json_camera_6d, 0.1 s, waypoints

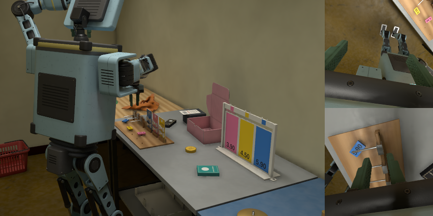R -174 -24 2276, 0 96 28, 90 -12 41, 30. L -455 -410 2046, 0 96 29, 84 15 -52, 110. Base. Camera 747, 0 -96 -28
{"right": {"position": [-0.174, -0.024, 2.276], "rotation": [-0.427, -0.252, 0.868, 0.904, -0.118, 0.410], "gripper": 0.030}, "left": {"position": [-0.455, -0.410, 2.046], "rotation": [0.544, -0.242, 0.804, 0.839, 0.153, -0.522], "gripper": 0.110}, "base": [0.000, 0.000, 0.000]}

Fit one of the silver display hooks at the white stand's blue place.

{"right": {"position": [-0.174, -0.024, 2.276], "rotation": [-0.425, -0.257, 0.868, 0.905, -0.119, 0.408], "gripper": 0.030}, "left": {"position": [-0.455, -0.410, 2.047], "rotation": [0.543, -0.240, 0.804, 0.839, 0.154, -0.521], "gripper": 0.110}, "base": [0.000, 0.000, 0.000]}
